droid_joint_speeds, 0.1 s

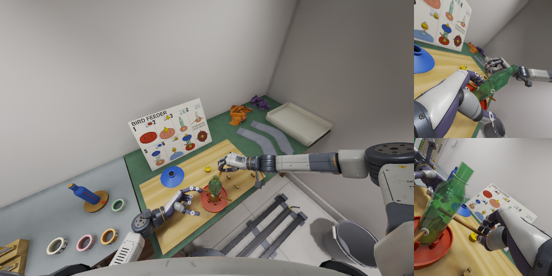R joints 74 47 -121 96 -143 -19 -151, 490 -82 116, 15 48 -87, 32 81 50, 5, tips 15 37 124, 22 57 124, 4 58 123, -10 40 66, -22 39 59. L joints -25 13 -9 103 105 -46 -17, 336 36 113, -8 -99 -10, -100 8 1, 78, tips 16 0 125, 24 -93 125, 7 -93 125, -10 -40 66, -22 -39 59. Torso joints 800. Base. Head -1 47. Camera 130 -1 731, 68 -1 -73, -1 -100 0

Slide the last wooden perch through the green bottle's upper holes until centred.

[-0.09, 0.05, 0.10, 0.12, 0.02, 0.10, -0.10, 1.00, 0.000, 0.000, 0.000, 0.000, 0.000, 0.000, 0.000, 0.000, 0.000, 0.000, 0.000, 0.000, 0.000, 0.000, 0.000, 0.00, 0.00, 0.00, 0.00, 0.00, 0.00, 0.00, 0.18, 0.000, 0.000, 0.000, 0.000, 0.000, 0.000, 0.000, 0.000, 0.000, 0.000, 0.000, 0.000, 0.000, 0.000, 0.000, 0.000, 0.000, 0.000, 0.00, 0.00, 0.00]
